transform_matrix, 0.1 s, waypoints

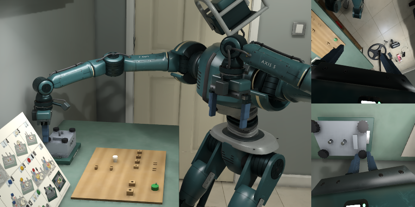R 621 -385 99, 0 -1 -100, 43 90 -1, 22. L 308 249 314, 0 0 -100, 0 100 0, 110. Base. Camera 1094 943 671, -58 -76 -30, -80 59 3
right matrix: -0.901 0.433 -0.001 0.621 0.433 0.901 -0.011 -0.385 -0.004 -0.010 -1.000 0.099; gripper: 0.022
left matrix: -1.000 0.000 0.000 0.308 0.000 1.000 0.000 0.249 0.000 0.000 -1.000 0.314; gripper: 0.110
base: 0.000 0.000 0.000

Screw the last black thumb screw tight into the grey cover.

right matrix: -0.876 0.482 -0.004 0.621 0.482 0.876 -0.009 -0.386 -0.001 -0.010 -1.000 0.099; gripper: 0.000
left matrix: -1.000 0.000 0.000 0.308 0.000 1.000 0.000 0.248 0.000 0.000 -1.000 0.314
